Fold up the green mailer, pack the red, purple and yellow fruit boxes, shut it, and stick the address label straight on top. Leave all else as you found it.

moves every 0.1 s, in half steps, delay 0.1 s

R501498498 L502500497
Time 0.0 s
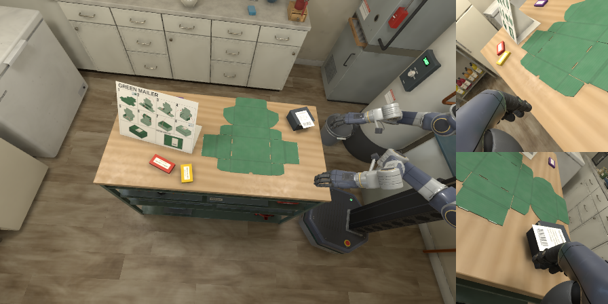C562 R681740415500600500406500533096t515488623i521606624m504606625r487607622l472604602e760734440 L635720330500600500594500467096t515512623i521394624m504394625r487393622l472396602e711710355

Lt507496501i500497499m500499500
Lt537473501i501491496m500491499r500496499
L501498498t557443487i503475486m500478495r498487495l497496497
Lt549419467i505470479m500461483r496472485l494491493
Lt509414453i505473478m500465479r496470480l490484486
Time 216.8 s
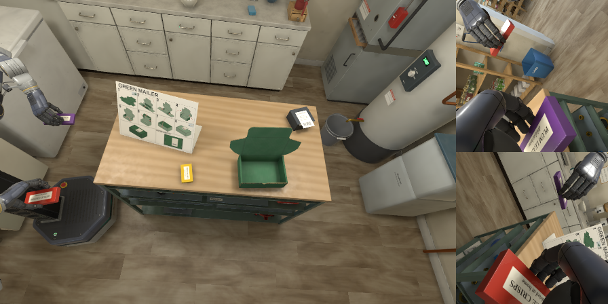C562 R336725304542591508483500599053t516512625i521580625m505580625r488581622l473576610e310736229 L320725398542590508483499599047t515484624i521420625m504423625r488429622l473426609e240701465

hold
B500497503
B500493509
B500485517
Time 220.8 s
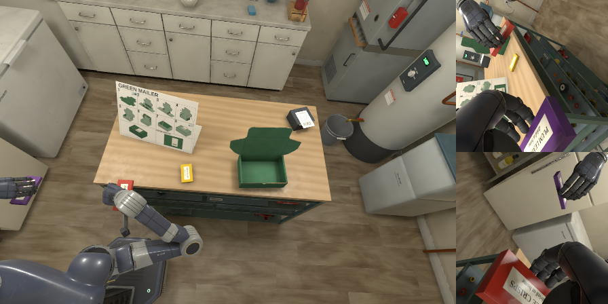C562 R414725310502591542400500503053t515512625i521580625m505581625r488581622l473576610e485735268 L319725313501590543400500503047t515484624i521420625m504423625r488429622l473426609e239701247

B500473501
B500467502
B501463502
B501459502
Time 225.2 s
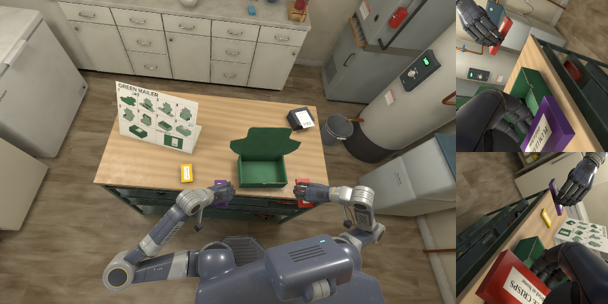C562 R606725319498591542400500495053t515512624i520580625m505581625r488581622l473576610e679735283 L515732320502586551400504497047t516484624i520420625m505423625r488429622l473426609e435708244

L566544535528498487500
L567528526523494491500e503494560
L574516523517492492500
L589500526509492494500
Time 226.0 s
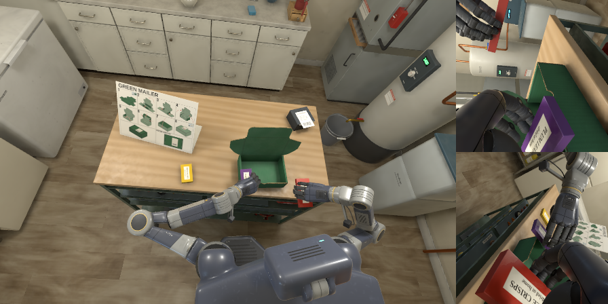C562 R606725319498591542400500495053t515512624i520580625m505581625r488581622l473576610e679735283 L548742337505574567401514491047t515484624i520421625m505423625r488429622l473426609e444716286

Rt501529494i500484497 L578488567475506512500
L569498573472510513500
L555514566476510510500
L531544540487508506500
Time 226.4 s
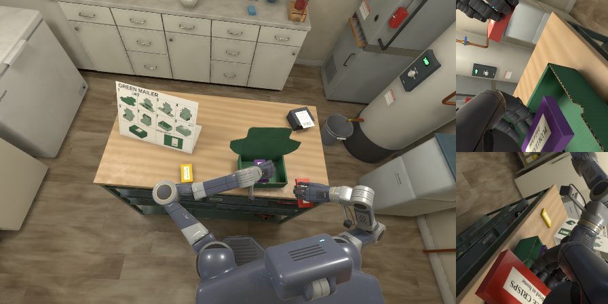C562 R606725319498591542400500495053t515512624i521580625m505581625r488581622l473576610e679735283 L565740352499586551400503493047t515484624i520421625m505423625r488429622l473426609e464706309

Re497500501 L511568517e515534510
L498580506500500500500e498538499
L496580502e499540497
L497570501
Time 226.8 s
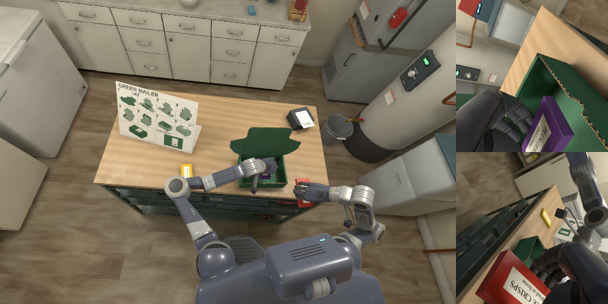C562 R606725319498591542400500495053t515512624i521580625m505581625r488581622l473576610e679735283 L570754358498589545400500496047t515484624i520421625m505423625r488429622l473426609e471711313

L498556499
L498542499
L498526499
L497512498
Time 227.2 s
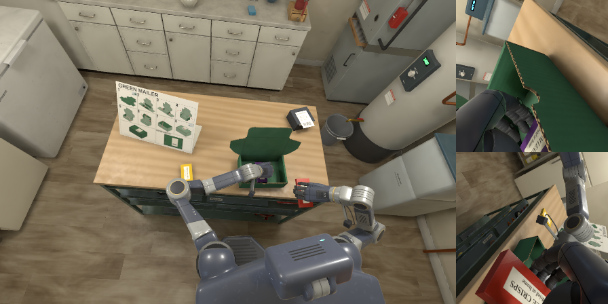C562 R606725319498591542400500495053t515512624i521580625m505581625r488581622l473576610e679735283 L570767359498589545400500496047t515485624i520421625m505423625r488429622l473426609e471719313

Lt502470493m500508499
Rt502529495r500497500
Li500520496
L498498499500500500500
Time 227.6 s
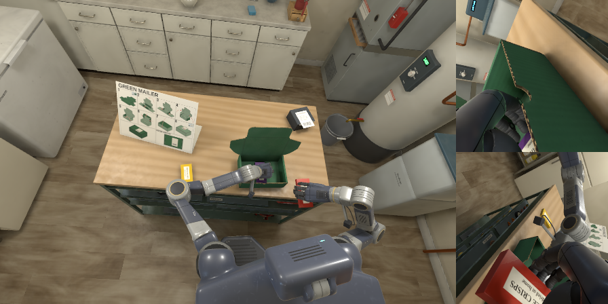C562 R606725319498591542400500495053t515512624i521580625m505581625r488581622l473576610e679735283 L570768358499589546400500496047t515485624i520421625m505423624r488429622l473426609e470720312

hold
hold
hold
L499498497500500500500
hold
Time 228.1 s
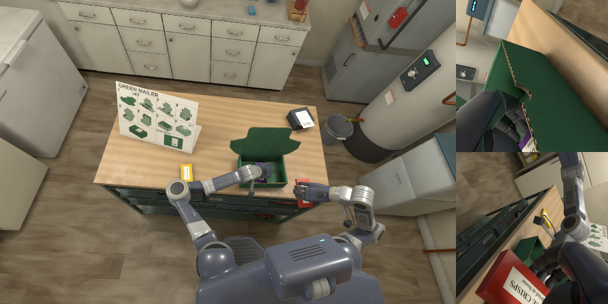C562 R606725319498591542400500495053t515512625i521580625m505580625r488581622l473576610e679735283 L569768359499589546400500496047t515484624i521421625m505423625r488429622l473426609e470720312

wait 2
Lt502475495i499517497m500506499
Lt501490499i500506499m500502500
Lt500501500i500499500m500499500r500499500l500499500
Lt500502500i500498500m500498500r500498500l500498500
Lt500503500i500497500m500496500r500496500l500496500
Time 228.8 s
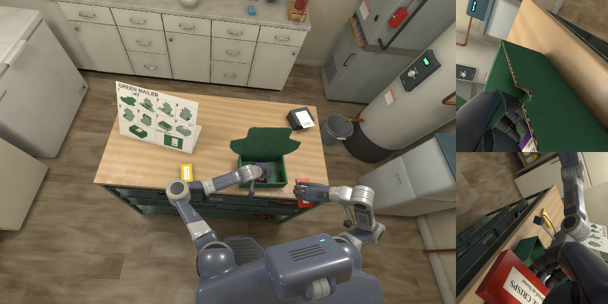C562 R606725319498591542400500495053t515512625i521580625m505580625r488581622l473576610e679735283 L570768359499589546400501496049t515485624i521419625m505423625r488429622l473426609e470720312

Lt500504500i500497500m500495500r500495500l500495500
Lt500504500i500497500r500489500l500490500
Lt500502500i501500500
Li500501500m500499501
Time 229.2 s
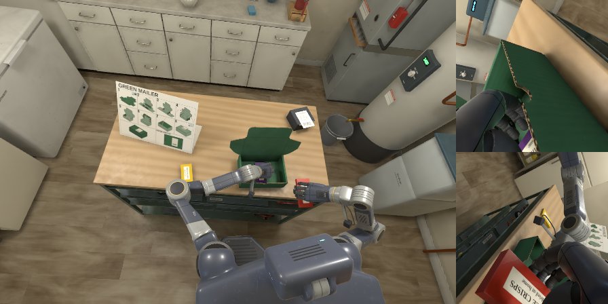C562 R606725319498591542400500495053t515512625i521580625m505580625r488581622l473576610e679735283 L570768359499589546400500496058t515490624i521416625m505418625r488422622l473419609e470720312

Lt500499500
Li500501500m499500500
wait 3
L498500499
L497500501499500502500
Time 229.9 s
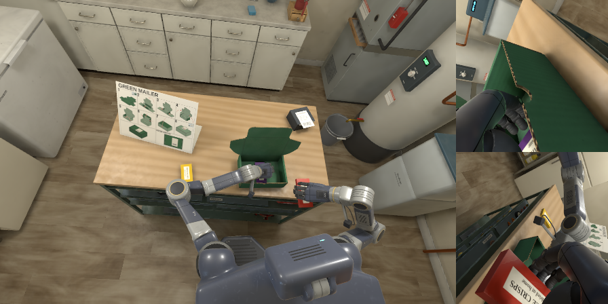C562 R606725319498591542400500495053t515512625i521580625m505580625r488581622l473576610e679735283 L570768359499589546400500496057t515490624i521417625m504417625r488416622l473415609e470720312

hold
hold
hold
L496476495
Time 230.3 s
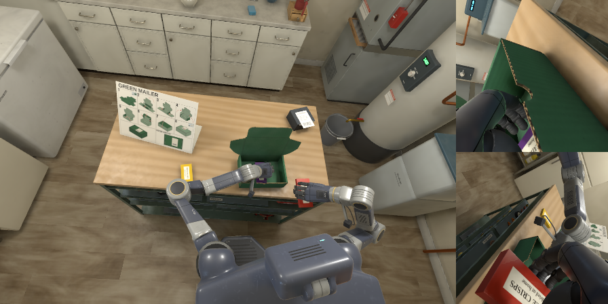C562 R606725319498591542400500495053t515512625i521580625m505580625r488581622l473576610e679735283 L569768359498589545400500496057t515490624i521417625m504417625r488416622l473415609e471720312

L494450494
L494428494
R493500503 L497414493498500499500e498454503
R467512531496500499500 L498406492e499446504
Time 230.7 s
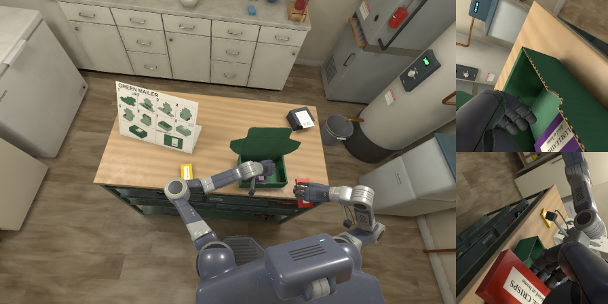C562 R606725319498591542400500495053t515512625i521580625m505580625r488581622l473576610e679735283 L569756358498589545400500496057t515490624i521417625m504417625r488416622l473415609e470716313

R440524561491500499500 L491412489e498452499
R427528574488500499500 L461436479
R424528577490502501500 L429460467
R423528576491502499500 L411472457498498499500
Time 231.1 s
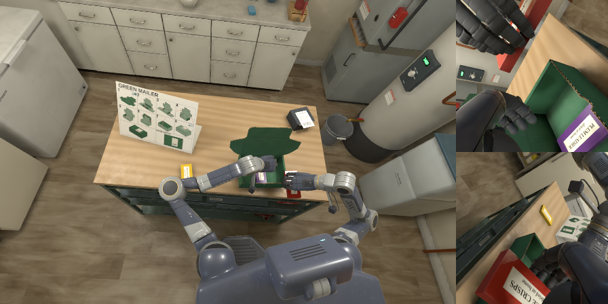C562 R594731332498594535400500495053t515512625i521580625m505580625r488581622l473576610e674733294 L563740355498589545400500496057t515489624i521417625m504417625r488416622l473414609e467706311

R423528571491500499500 L409476453e426506434
R425528573490500501500 L410478454
R429530573492500502500 L411478457497500501500e439508426
R439540565493500500500 L411478457e442512421
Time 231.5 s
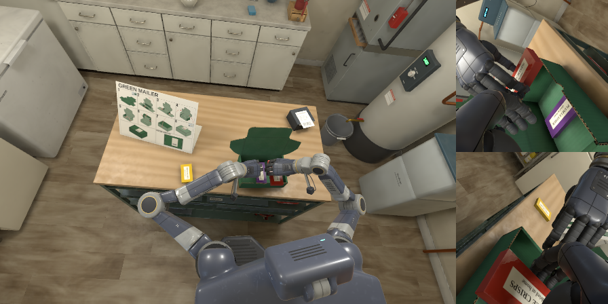C562 R577737348499596527400500496053t515512625i521580625m505580625r488581622l473576610e662730308 L543735345499590544400501496057t515489624i521417625m504417625r488416622l473414609e451707297

R453550553494502501500e462510528 L409478456
R474566531e481526504 L409476456497498501500
R492578512502500501500e497544483 L412476455
R502578501e501548477 L412476455
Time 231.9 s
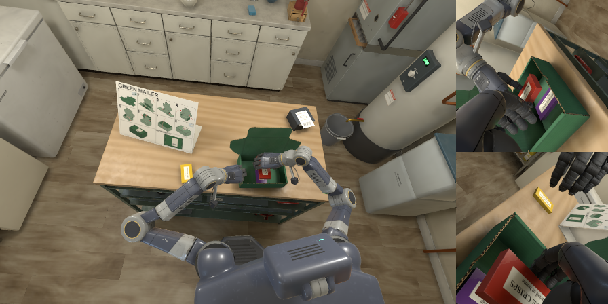C562 R569750358499597524400500496053t515512625i521580625m505580625r488581622l473576610e654733314 L523730336499590543400501495057t515490624i521417625m504417625r488416622l473414609e440711278

R502566501e500540478 L417478459
R502550501e498528484 L449488475497500501500
R501536498 L484496492
R503518499
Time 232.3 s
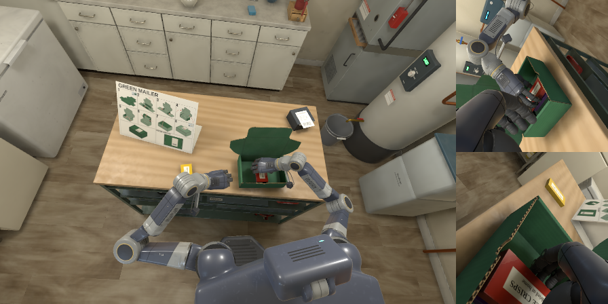C562 R569764358499597524400500496053t515512625i521580625m505580625r488581622l473576610e654742310 L509726329499590543400501495057t515490624i521417625m504417625r488416622l473414609e436715262

hold
hold
hold
hold
hold
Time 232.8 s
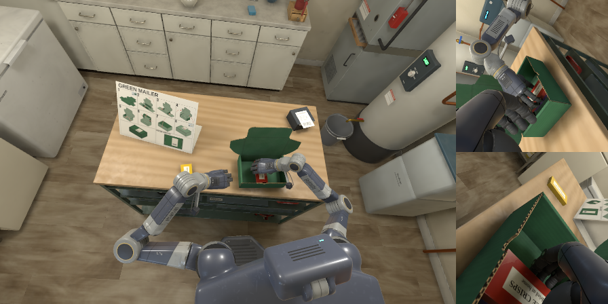C562 R569765359499597525400500496053t515512625i521580625m505580625r488581622l473576610e654743309 L510726329498591542400501495057t515490624i521417625m504417625r488416622l473414609e436715262

R501500498
L503500499
R500500500
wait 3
Rt500515498i500492499m500495499r500498500
Rt499500500i500499500m500499500r500499500
Rt500499500i500501500m500502500r500502500l500502500
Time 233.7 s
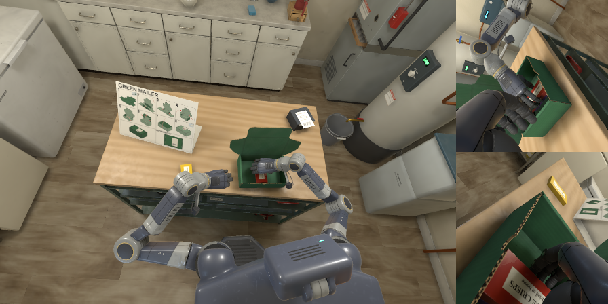C562 R569765359499597525400500496054t515511625i521580625m505580625r488581622l473576610e654743309 L510726329498591542400501495057t515490624i521417625m504417625r488416622l473414609e436715263

Rt500498500i500503500m500503500r500503500l500503500
Rt500498500i500504500m500504500r500505500l500505500
Rt500497500i500504500m500504500l500504500
Ri500502500m500502500
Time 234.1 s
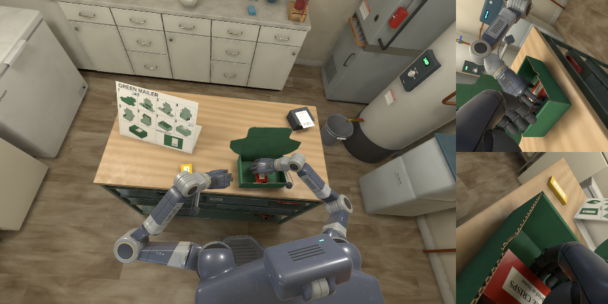C562 R569766359499597524400500496060t515508625i521583625m505584625r488584622l473579610e654743309 L510726329498591542400501495057t515490624i521417625m504417625r488416622l473414609e436715263

Rt500499500l500506500
Rt500501500
Rt500502500l500505500
hold
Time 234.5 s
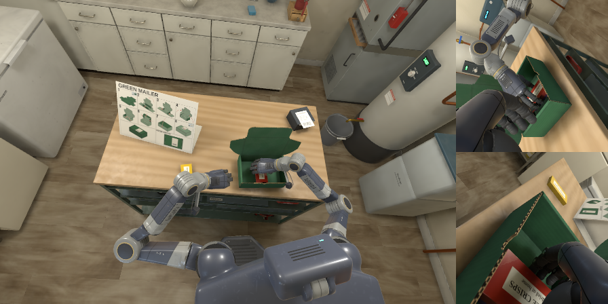C562 R569766359499597524400500496064t515506625i521585625m504586625r488586622l473586610e654743309 L510726329498591542400501495057t515490624i521417625m504417625r488416622l473414609e436715262

hold
R502474497l499501499 L470520516506498502500t500508500i500492500m500491500r500492500l500493499
R502446497l499502499 L441540535512496503500t500510500i500490500m500489500r500490500l500491498
R499422494 L429548541513494502500
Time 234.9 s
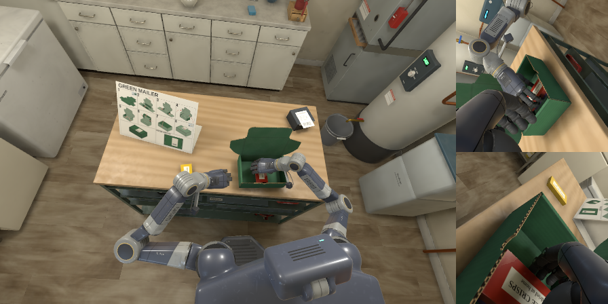C562 R569764359499597525400500496063t515508625i521585625m504586625r488586622l473588610e654742310 L507728331498590544400500494061t515491625i521415626m504415625r488414622l473412609e436717261

R501410491l500502499e499446526 L430548540513494502500e507552468
R514412486e508446517 L432548541513494502500e508546470
R532422481 L432548541515496503500e511544476
R559440470l499503499 L432548541515496503500e514544483
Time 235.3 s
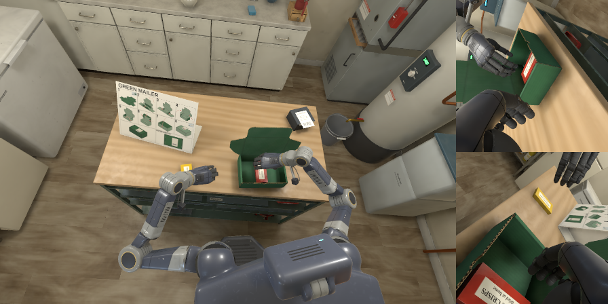C562 R570745357499597525400500496063t515508625i521585625m504586625r488586622l473586610e654732314 L491739340495585552401500490077t515499624i521407625m504407625r488406622l473407608e438729254

R580458460 L432546541515494503500e514542486
R591466455 L434546540515494503500e516538491
R592466453 L438544538513496502500e514532497
R592466453 L461528522
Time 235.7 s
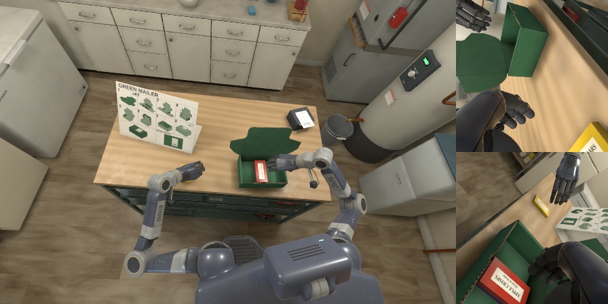C562 R585735350499597525400500496063t515508625i521585625m504586625r488586622l473585610e664729307 L476750350492579561401500486077t515499624i521407625m504407625r488406622l473407608e441739250

R587470457 L487508506502498501500
R555482472
R519494489
hold
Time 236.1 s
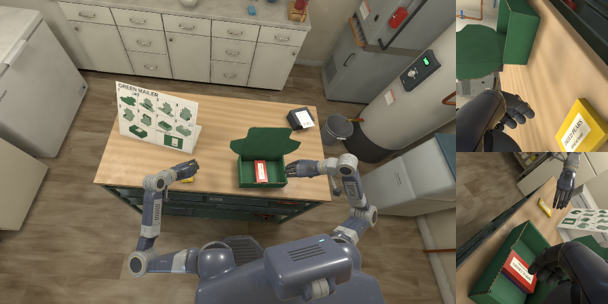C562 R602728341499597525400499496063t515508625i521585625m504586625r488586622l473585610e672730298 L471753353490577563401500485077t515499624i521407625m504407625r488406622l473407608e442741250

hold
hold
hold
L502496497
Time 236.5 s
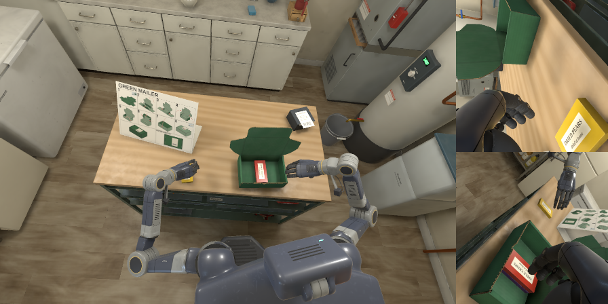C562 R602729341499597524400500496063t515508625i521585625m504586625r488586622l473585610e672730298 L470753353490577563401500485077t515499624i521407625m504407625r488406622l473407608e442741250

L502496497
hold
hold
L501518498489500498500t500503500i500497500m500497500r500497500l499495498
